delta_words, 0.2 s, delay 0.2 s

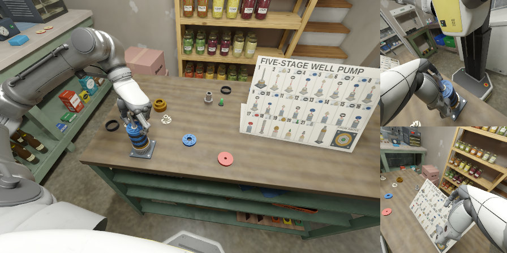R 468 158 315, -28 96 -7, -24 0 97, 38, tips 13 14 127, 17 88 129, 7 47 80, -11 43 71. L -173 392 323, -14 97 -22, -82 1 57, 32, tips 14 -17 124, 16 -83 124, 7 -49 68, -11 -47 60. Base. Camera 511, 0 76 65, 100 0 0

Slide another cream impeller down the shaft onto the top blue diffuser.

R right 0 open 1t500500500m500500500r500500499 L right 0 open 8t499505504i500494505m500502508r500503507
